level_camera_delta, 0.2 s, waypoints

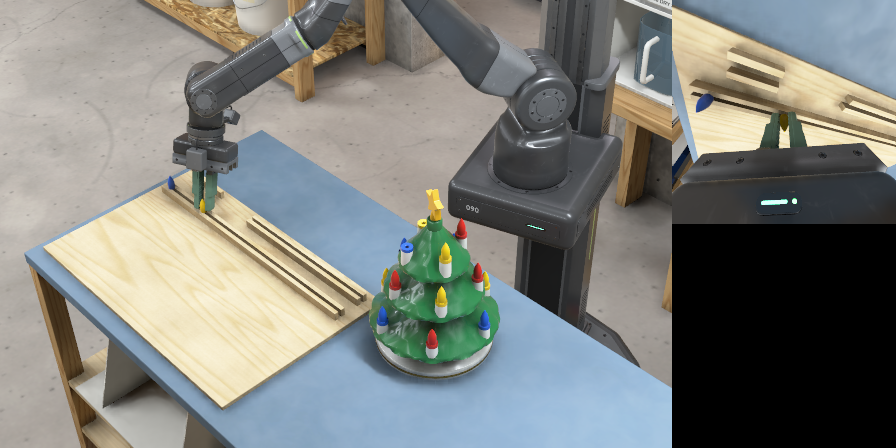R -299 1257 1637, -11 96 -27, 93 0 -38, 12. Base. Camera 1298, -3 63 78, 100 4 0

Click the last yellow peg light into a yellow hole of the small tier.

R500490500500500500488 B500500500
